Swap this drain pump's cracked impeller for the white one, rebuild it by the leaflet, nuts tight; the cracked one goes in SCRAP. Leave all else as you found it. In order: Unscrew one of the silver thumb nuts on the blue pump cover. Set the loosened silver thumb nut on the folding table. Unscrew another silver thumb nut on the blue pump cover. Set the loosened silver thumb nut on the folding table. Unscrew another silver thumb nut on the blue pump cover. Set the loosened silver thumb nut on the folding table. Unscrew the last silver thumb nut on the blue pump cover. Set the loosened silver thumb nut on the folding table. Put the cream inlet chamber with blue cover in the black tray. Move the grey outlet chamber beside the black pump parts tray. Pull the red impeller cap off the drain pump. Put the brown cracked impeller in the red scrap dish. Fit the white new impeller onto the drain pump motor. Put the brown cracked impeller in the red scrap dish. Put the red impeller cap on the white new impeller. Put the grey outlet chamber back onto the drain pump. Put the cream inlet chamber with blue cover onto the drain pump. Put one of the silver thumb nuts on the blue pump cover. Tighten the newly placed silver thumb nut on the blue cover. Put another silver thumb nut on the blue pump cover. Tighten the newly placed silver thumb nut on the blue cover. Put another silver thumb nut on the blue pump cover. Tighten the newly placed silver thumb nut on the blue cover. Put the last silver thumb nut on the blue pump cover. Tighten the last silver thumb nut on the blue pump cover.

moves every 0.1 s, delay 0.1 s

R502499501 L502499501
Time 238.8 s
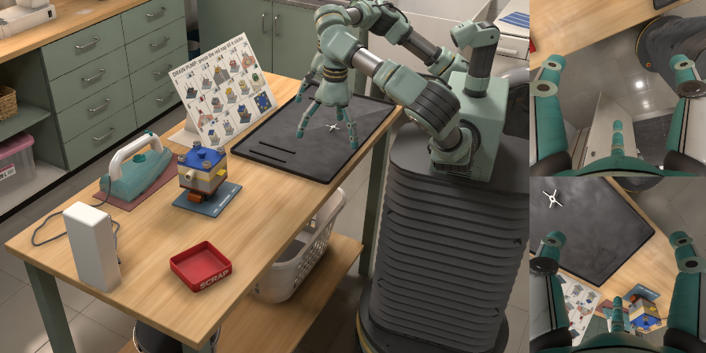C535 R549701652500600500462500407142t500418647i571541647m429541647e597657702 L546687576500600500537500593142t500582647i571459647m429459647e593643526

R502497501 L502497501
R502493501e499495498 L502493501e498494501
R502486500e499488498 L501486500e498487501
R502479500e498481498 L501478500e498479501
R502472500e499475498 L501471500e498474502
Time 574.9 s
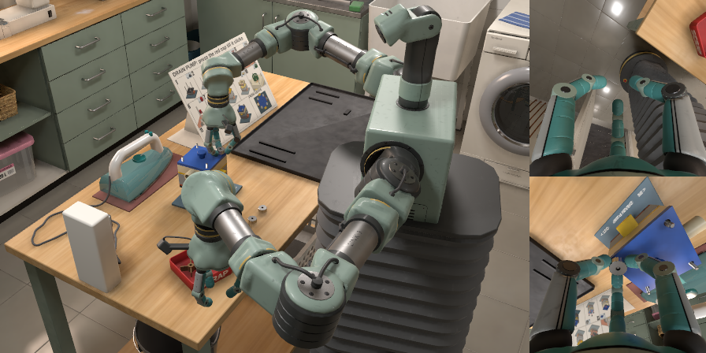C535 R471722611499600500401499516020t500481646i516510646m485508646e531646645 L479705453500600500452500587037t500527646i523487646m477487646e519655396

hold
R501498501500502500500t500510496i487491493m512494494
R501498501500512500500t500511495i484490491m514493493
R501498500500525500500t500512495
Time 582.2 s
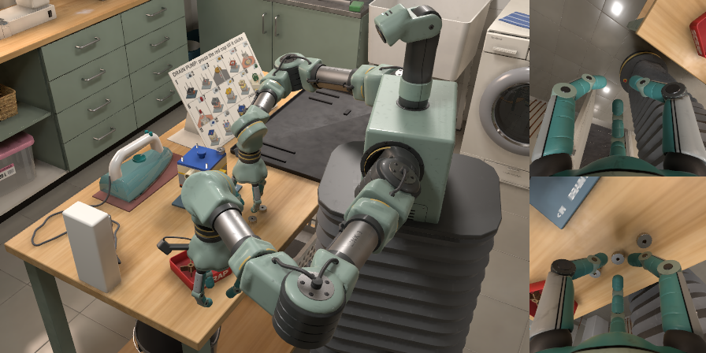C535 R493746576500600501599500490033t500475646i521513646m478513647e524675638 L479705453500600500452500587037t500527646i523487646m477487646e519655396

hold
hold
hold
R502503498
R503507495
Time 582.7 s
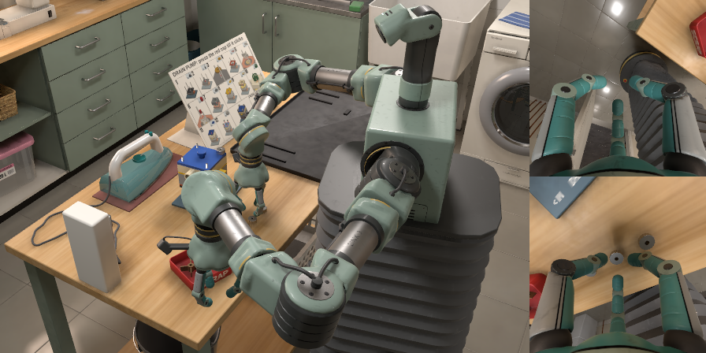C535 R494748576500600500600500497033t500475646i521513646m478513647e524675638 L479705453500600500452500587037t500527646i523487646m477487646e519655396

R503516495
R502522496
R502523498
R501518500500499500500t500503500i498498500m505497499
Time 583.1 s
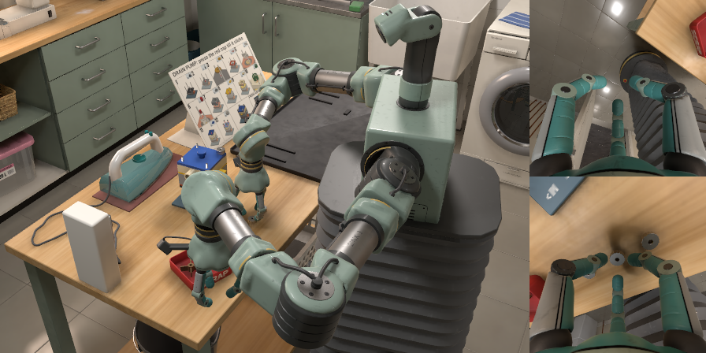C535 R494752574500600501600500497033t500475646i521513646m478513647e523678636 L479705453500600500452500587037t500527646i523487646m477487646e519655396

R502511501t500504500i497498500
R501505501500500500500m505497500
Rt500504500i497498500m504497500
R501500500t500504500i497498500m504497500
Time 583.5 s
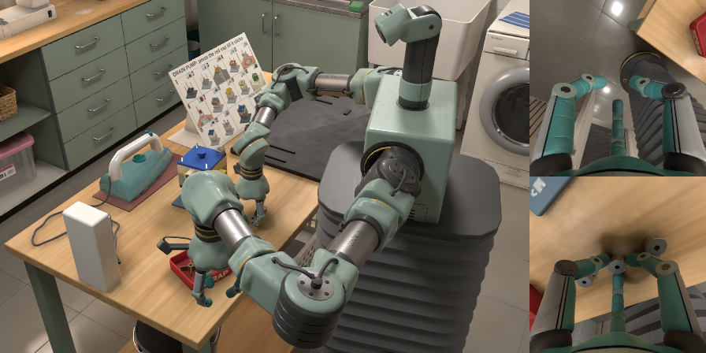C535 R494757574500600501600500498026t500479646i518511646m482510646e523681636 L479705453500600500452500587037t500527646i523487646m477487646e519655396

Rt500499501i497498501m505497500
Rt500502499i497498499m504498498
Rt500508496i490494495m511494494
Rt500514493i483491490m517490489
Rt500515493i482490489m518489489
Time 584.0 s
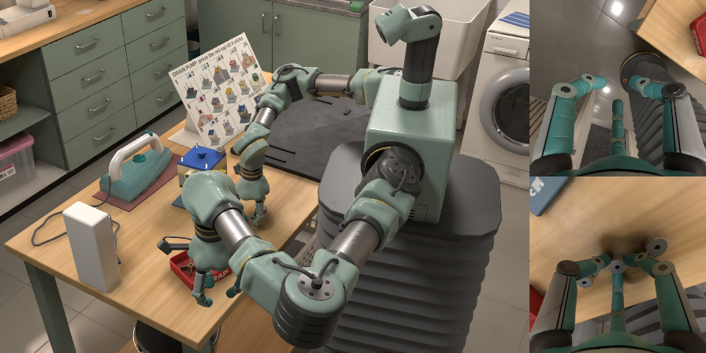C535 R494757574500600501600500497021t500480646i517509647m485509647e523682635 L479705453500600500452500587037t500527646i523487646m477487646e519655396

hold
R502496501i483491490
R502492501t500512495i486493493m515491492
R501483501t500510496i489494494m512493493
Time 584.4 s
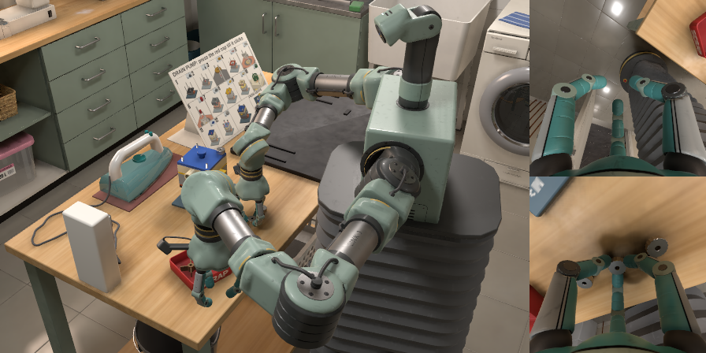C535 R494757574500600501600500497020t500481646i516509646m485508646e523682635 L479705453500600500452500587037t500527646i523487646m477487646e519655396

R500473501499498500500
R496461504500492500500
R489451508500483500500m512492493
R479444513500469500500
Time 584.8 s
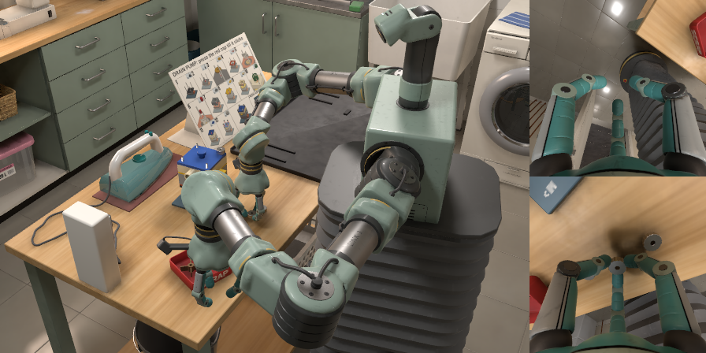C535 R494751574500600500600500499020t500481646i516509646m485509646e523677636 L479705453500600500452500587037t500527646i523487646m477487646e519655396

R469441518500455500500
R462441522500444500500
R459443524500439500500t500511495i487493493m514491492
R458445524500437500500t500513493i484491491m517490490
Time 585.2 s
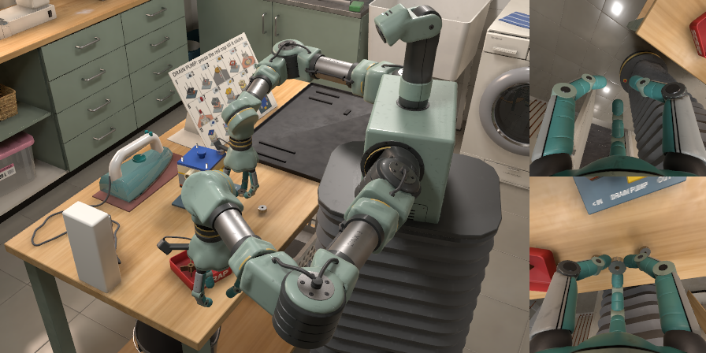C535 R486734579500600500593500538020t500481646i516509646m485508646e522662637 L479705453500600500452500587037t500527646i523487646m477487646e519655396

R458449524500436500500t500514493m518489489
R458453525500436500500i483491491
R458462525500436500500
R458471525500436500500
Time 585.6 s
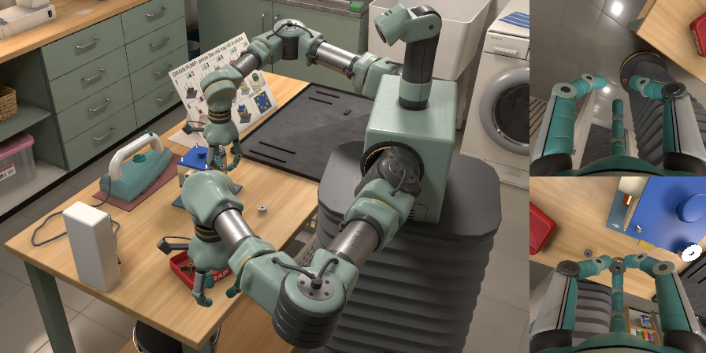C535 R472718586500600500549500587020t500482646i516509646m485508646e522647635 L479705453500600500452500587037t500527646i523487646m477487646e519655396

R457481525500436501500
R457488525500436501500
R458494525500437501500
R461497523500440500500
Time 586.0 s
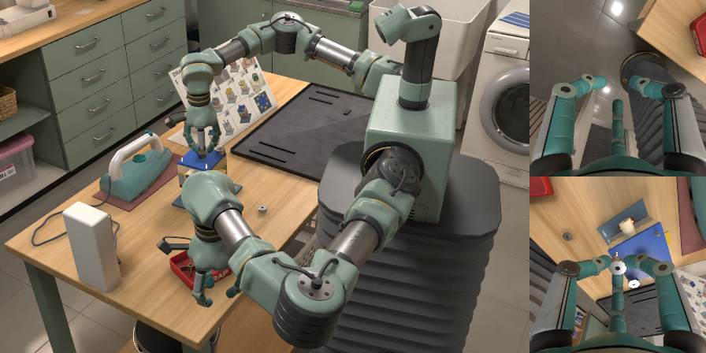C535 R459711593500600500485500599019t500482646i516509645m485508646e519642629 L479705453500600500452500587037t500527646i523487646m477487646e519655396

R465499521500446500500
R473503516500457501500
R482506512500470501500
R491510507500483501500
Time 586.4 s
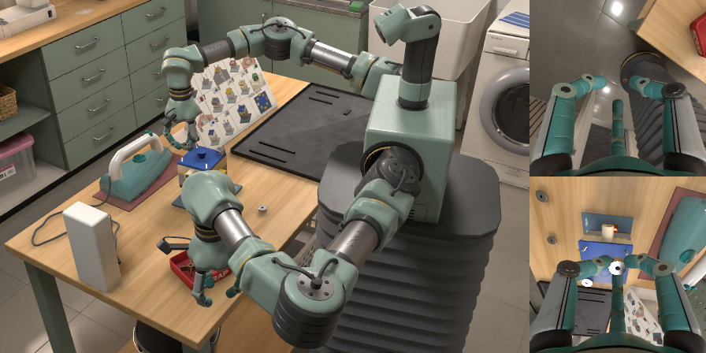C535 R447711600500600500433500574019t500482646i516509645m485508646e514643622 L479705453500600500452500587037t500527646i523487646m477487646e519655396

R497510504
hold
R502503501
hold
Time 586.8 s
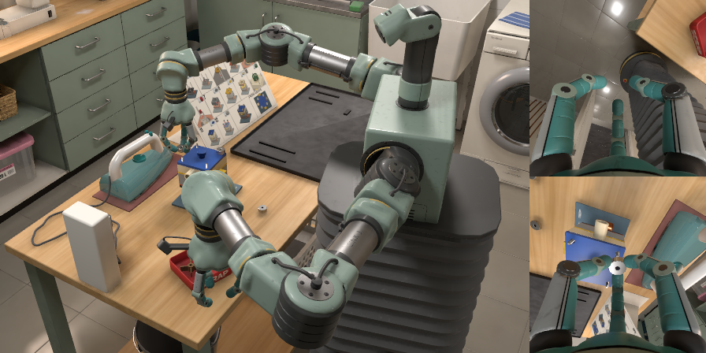C535 R444714601500600500422500563019t500482646i516509645m485508646e512646620 L479705453500600500452500587037t500527646i523487646m477487646e519655396

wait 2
R502499500
R502501500500499500500
R502503500
R501504500
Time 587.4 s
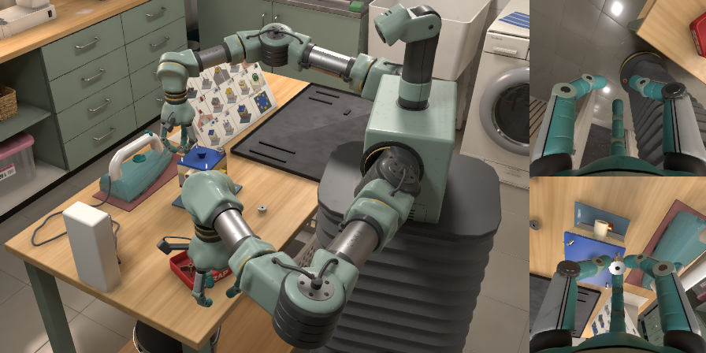C535 R444715601500600500422500563019t500482646i516509645m485508646e513646620 L479705453500600500452500587037t500527646i523487646m477487646e519655396

R501505500
R501505500i484490491
R502505500
R502505500
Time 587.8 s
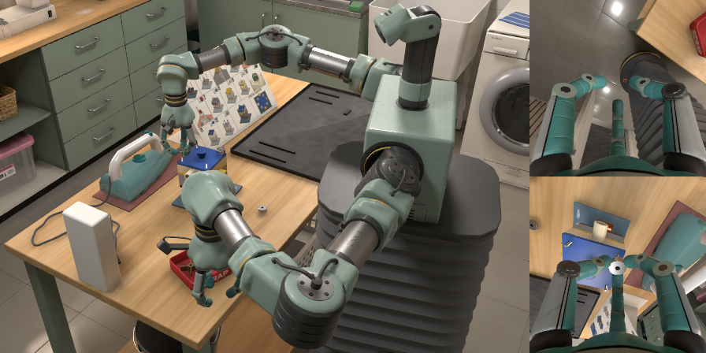C535 R444716601500600500422500562019t500482646i516509645m485508646e512647620 L479705453500600500452500587037t500527646i523487646m477487646e519655396

R503505500
R502505500
R502505500
R502505500
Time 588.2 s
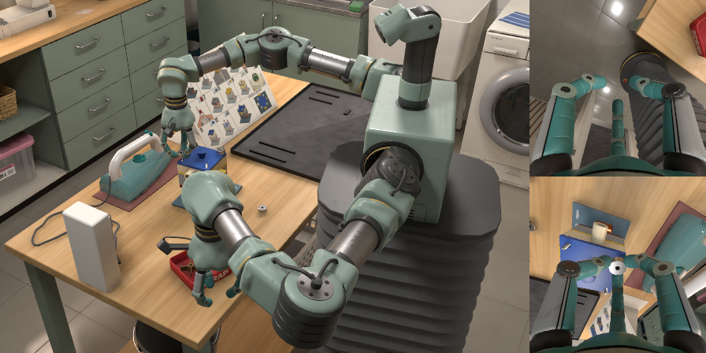C535 R444718601500600500422500562019t500482646i516509645m485508646e512649620 L479705453500600500452500587037t500527646i523487646m477487646e519655396

R502506501
R502499501
hold
hold
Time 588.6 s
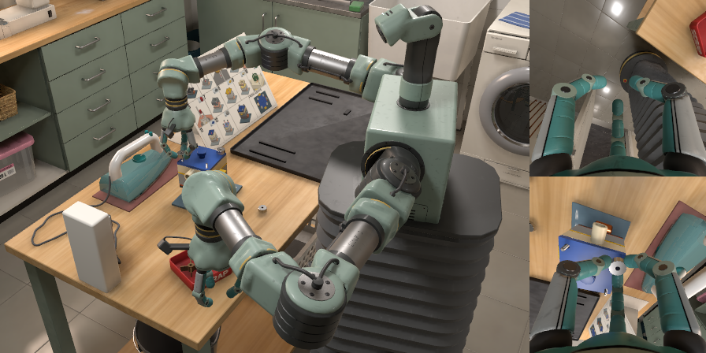C535 R444719601500600500422500562019t500482645i516509645m485508646e512649620 L479705453500600500452500587037t500527646i523487646m477487646e519655396

hold
Rm517490491
hold
hold
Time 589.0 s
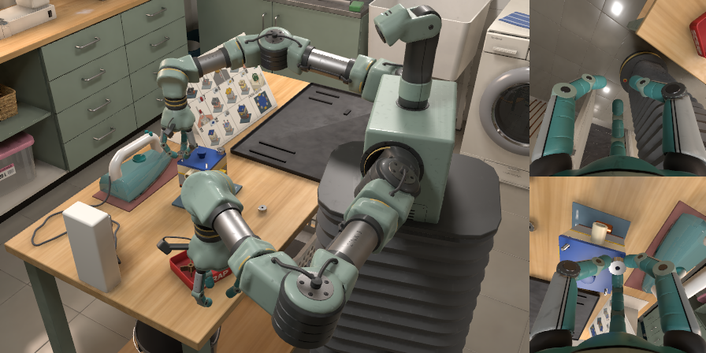C535 R444719601500600500422500562019t500482646i516509645m485508646e512649620 L479705453500600500452500587037t500527646i523487646m477487646e519655396

hold
R502500501
R502500502
hold
R502500501
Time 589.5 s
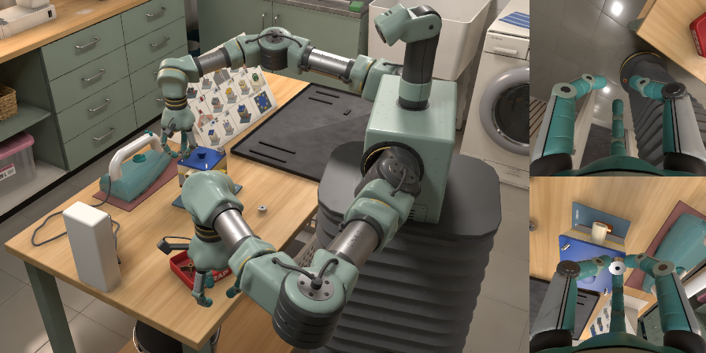C535 R444719601500600500422500562019t500482646i516509645m485508646e512649620 L479705453500600500452500587037t500527646i523487646m477487646e519655396

hold
R502500500
R503500499
hold
R503500500
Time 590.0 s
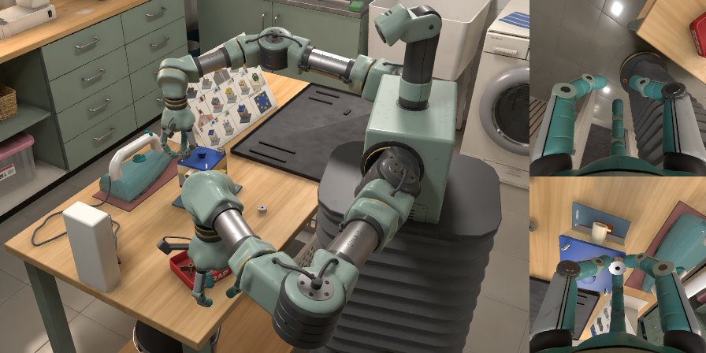C535 R444719601500600500422500562019t500482645i516509645m485509646e512649620 L479705453500600500452500587037t500527646i523487646m477487646e519655396

R503500501
hold
hold
R501500501i483491490m517489490
hold
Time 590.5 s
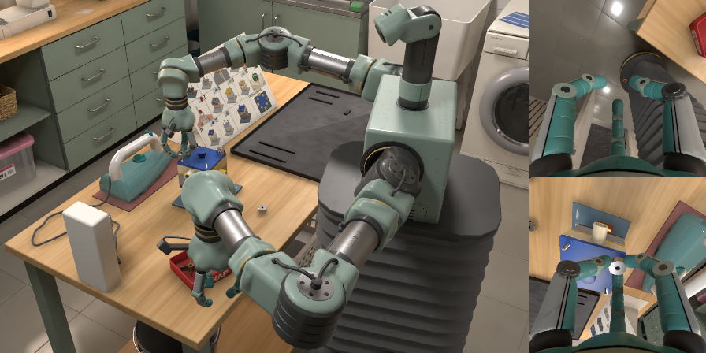C535 R444719601500600500422500562019t500482645i516509645m485509646e512649620 L479705453500600500452500587037t500527646i523487646m477487646e519655396

R500500500
R501500500
R502500500
hold
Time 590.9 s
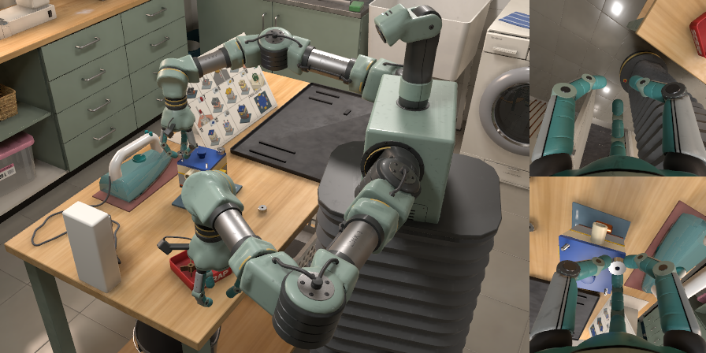C535 R444719601500600500422500562019t500482646i515509645m485508646e512649619 L479705453500600500452500587037t500527646i523487646m477487646e519655396

hold
R502500501
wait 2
R502502501
R502504501
R502506501
R502508501
R502499501
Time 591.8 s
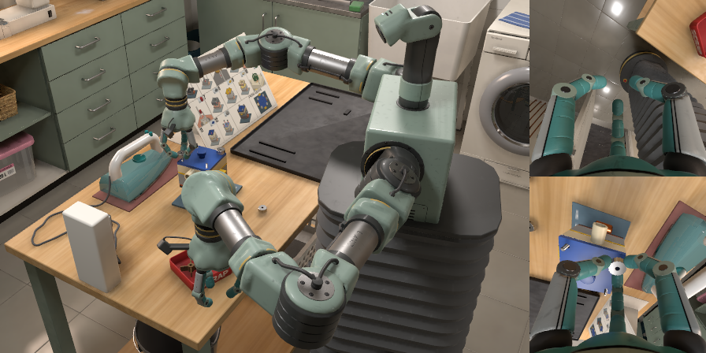C535 R444719601500600500422500562019t500482645i515509645m485508646e512649620 L479705453500600500452500587037t500527646i523487646m477487646e519655396

hold
hold
hold
hold
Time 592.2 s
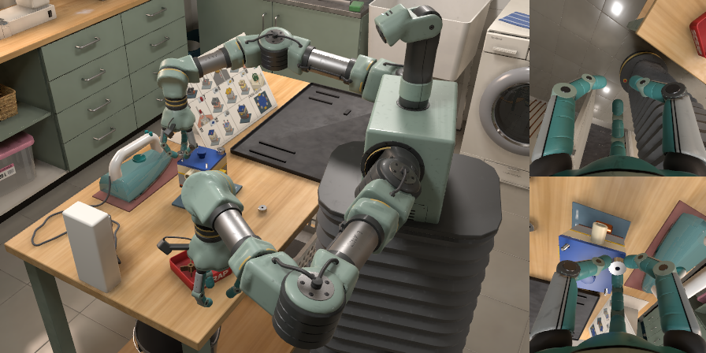C535 R444719601500600500422500562019t500482645i515509645m485508646e512649619 L479705453500600500452500587037t500527646i523487646m477487646e519655396

hold
hold
hold
hold
R502499501
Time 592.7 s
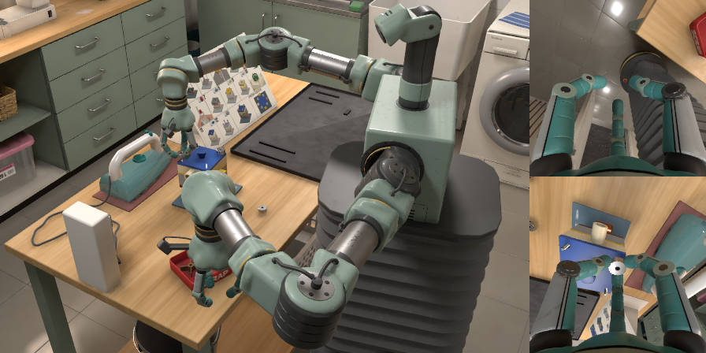C535 R444719601500600500422500562019t500482645i515509645m485508646e512649620 L479705453500600500452500587037t500527646i523487646m477487646e519655396

R502498501
hold
R503497501
R503497500
R503498500
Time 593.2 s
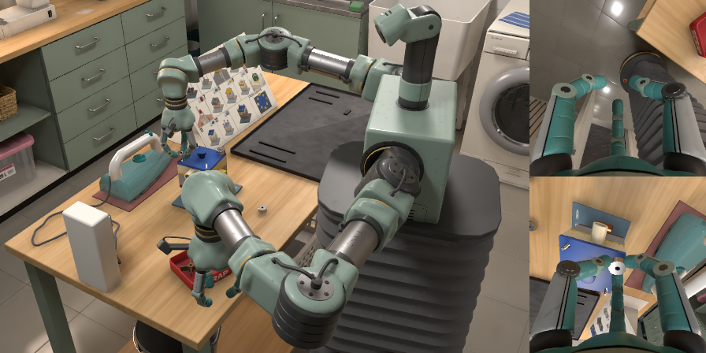C535 R444719601500600500422500562019t500482645i515509645m485508646e512649620 L479705453500600500452500587037t500527646i523487646m477487646e519655396

R502500500
R502501500
hold
R502501500
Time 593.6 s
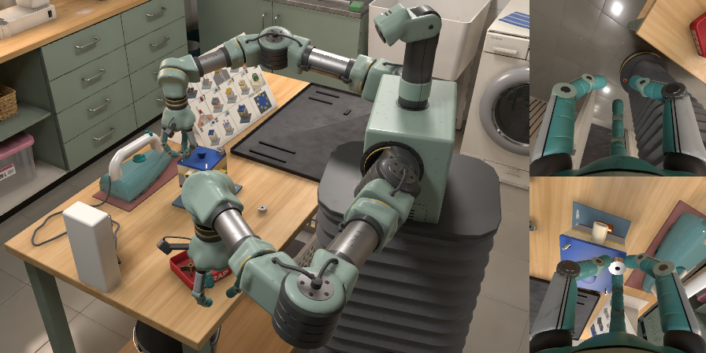C535 R444719601500600500422500562019t500482645i515509645m485508646e512649620 L479705453500600500452500587037t500527646i523487646m477487646e519655396

R502502500i484491492m518489489
hold
R502500500
R501499500
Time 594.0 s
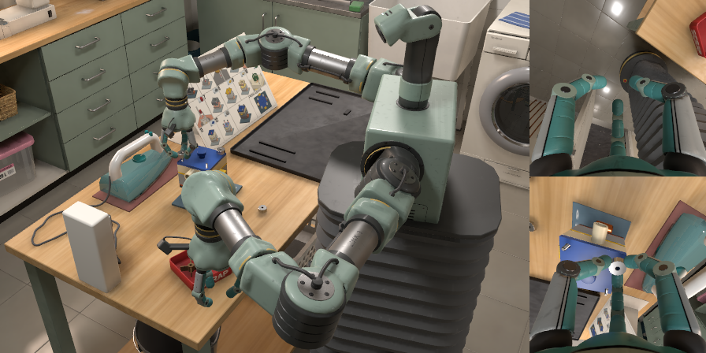C535 R444719601500600500422500562019t500482645i516509645m485508646e512649620 L479705453500600500452500587037t500527646i523487646m477487646e519655396

R501499499
R500499499
R500498500
R500498501
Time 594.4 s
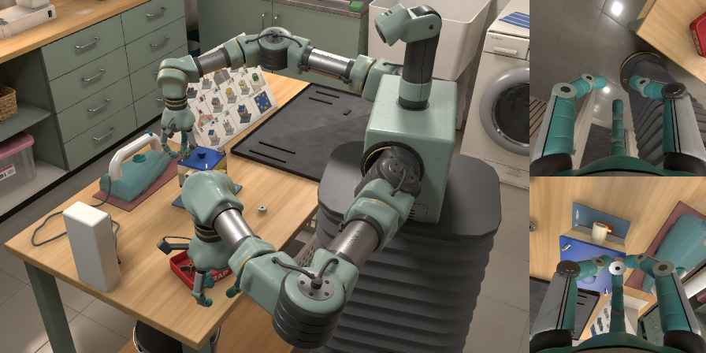C535 R444719601500600500422500562019t500482645i516509646m485508646e512649619 L479705453500600500452500587037t500527646i523487646m477487646e519655396

R501497502
R502497503
R503497503
R503498503i483490491m518490490
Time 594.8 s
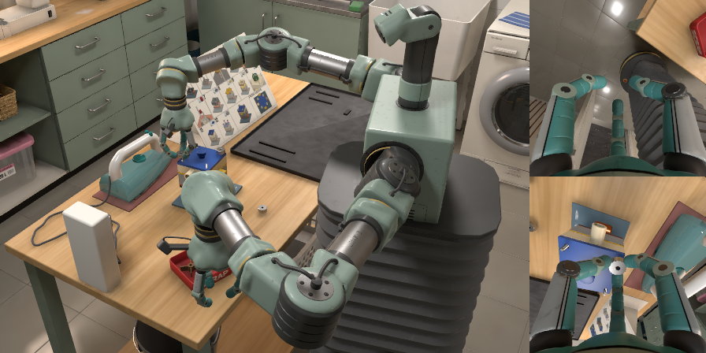C535 R443718601500600500422500562019t500482645i516509646m485508646e512649619 L479705453500600500452500587037t500527646i523487646m477487646e519655396

R503500502
hold
R502501501
R502501501
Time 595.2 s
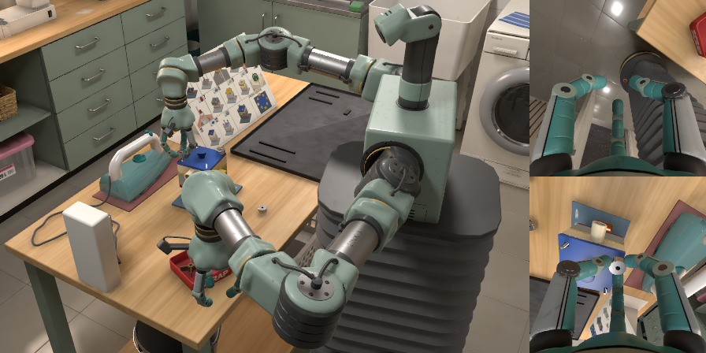C535 R444718601500600500422500562020t500482645i516509646m485509646e512649620 L479705453500600500452500587037t500527646i523487646m477487646e519655396

R502502501
R502502500
hold
R502500500
R503499501
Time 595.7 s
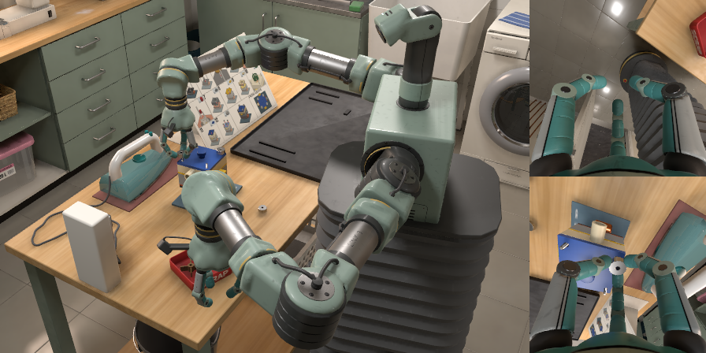C535 R444719601500600500422500562019t500482645i516509646m485509646e512649619 L479705453500600500452500587037t500527646i523487646m477487646e519655396

hold
R504499501
R504498500
R505498500
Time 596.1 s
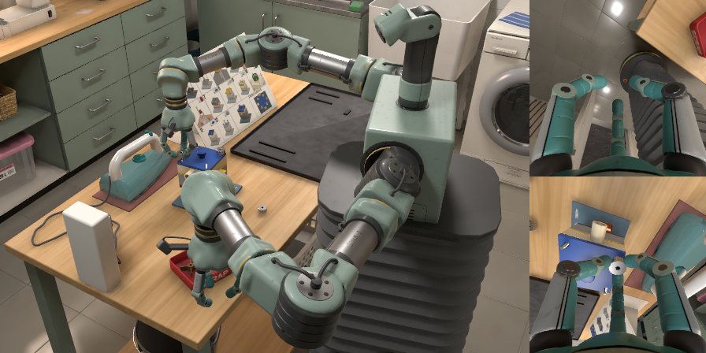C535 R444719601500600500422500562019t500482645i516509646m485509646e512649620 L478705453500600500452500587037t500527646i523487646m477487646e519655396

R504497499
R502496500
R501497500
R501499501
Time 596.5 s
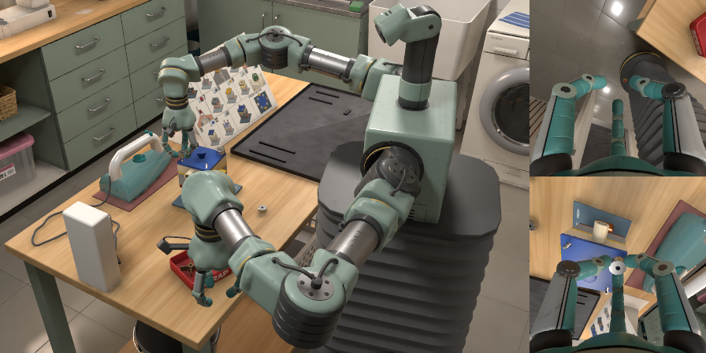C535 R444718601500600500422500562020t500482645i516509646m485509646e512648620 L479705453500600500452500587037t500527646i523487646m477487646e519655396

Rt500513494i482491490m517489489
R502501501
R502501501
R502502501
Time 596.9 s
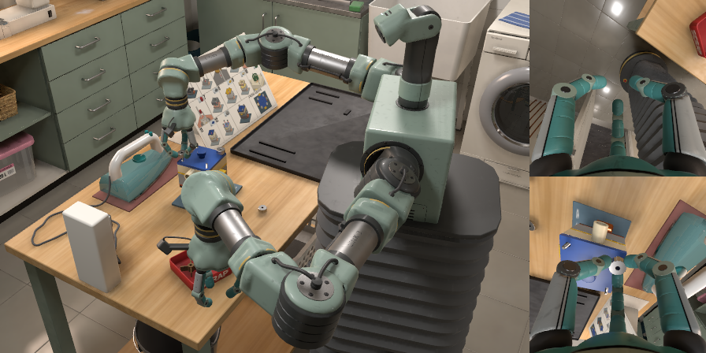C535 R444719601500600500422500562020t500482645i516509646m485508646e512648620 L479705453500600500452500587037t500527646i523487646m477487646e519655396

R502502500
R502502501
hold
R502501501
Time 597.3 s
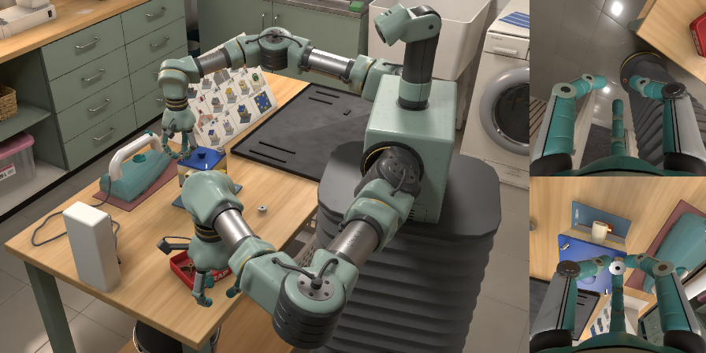C535 R444720601500600500422500562020t500482645i516509646m485508646e512649620 L479705453500600500452500587037t500527646i523487646m477487646e519655396

R502501501
R502502501
hold
R502501500
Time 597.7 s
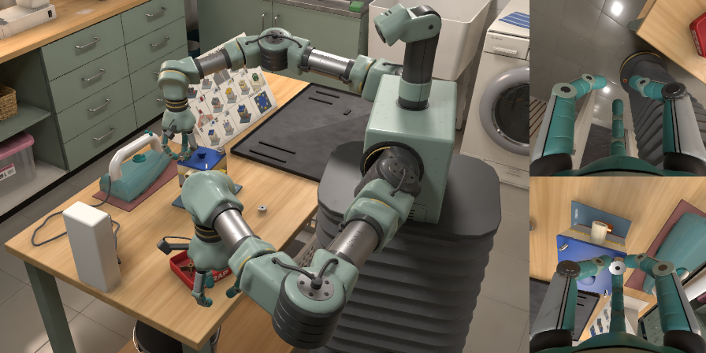C535 R444720602500600500422500562020t500482645i516509646m485508646e512649620 L479705453500600500452500587037t500527646i523487646m477487646e519655396

R502501500
R502502500
hold
R502502501
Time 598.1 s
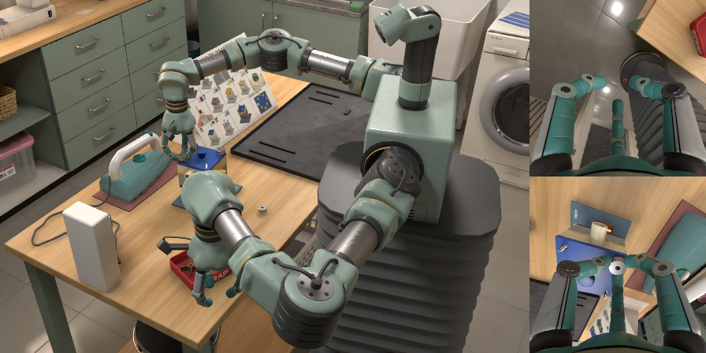C535 R444721601500600500422500562020t500481646i516509646m485508646e512650620 L479705453500600500452500587037t500527646i523487646m477487646e519655396

hold
R502502501
hold
R502503501
hold
R502502501
R502501501
hold
R502499501
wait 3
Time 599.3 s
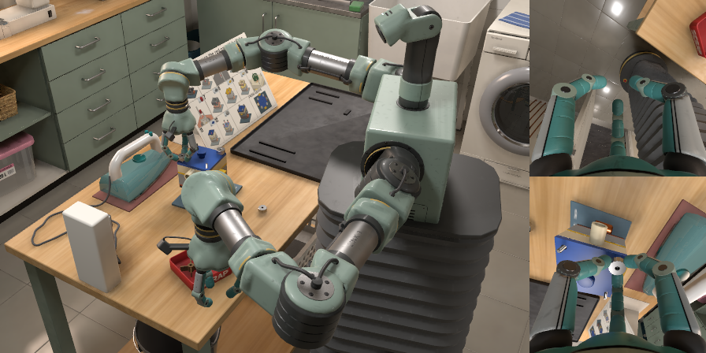C535 R444721602500600500422500562019t500481646i515509646m485508646e512650620 L479705453500600500452500587037t500527646i523487646m477487646e519655396

hold
R501500501500512500500i484490490m517490490
R501500501500525500500t500513494m516491491
R501500501500544500500t500512495i484491491
R501500501500560501500
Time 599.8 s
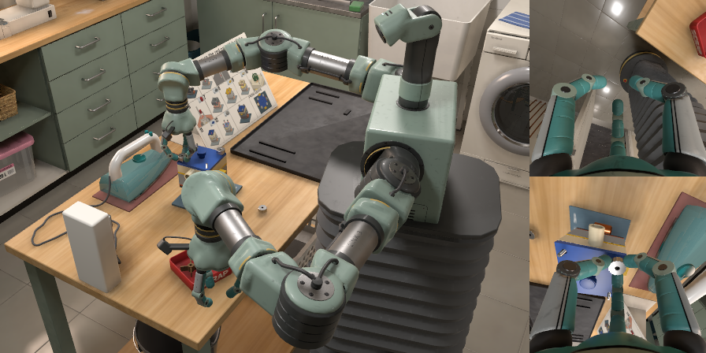C535 R444721602500600500431500572019t500481646i516508645m485508646e512650620 L479705453500600500452500587037t500527646i523487646m477487646e519655396

R501500501500571501500i485493492m515491492
R501500501500576501500
R501500501500578500500
R500500502500579500500
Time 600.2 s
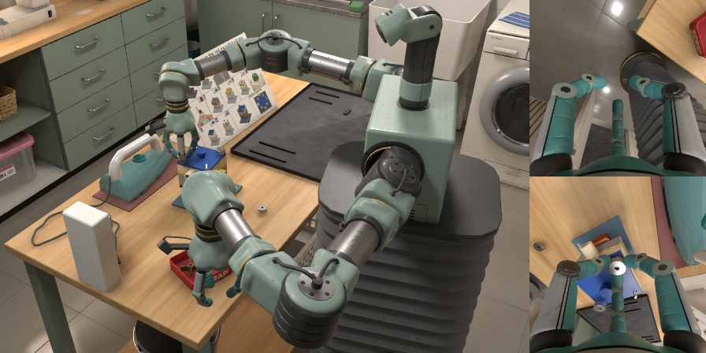C535 R444721602500600500496500600020t500481646i515508645m485508646e512651620 L479705453500600500452500587037t500527646i523487646m477487646e519655396

R500500502500579500500
R500500502500579500500
R500500502500579501500
R501500503500580501500
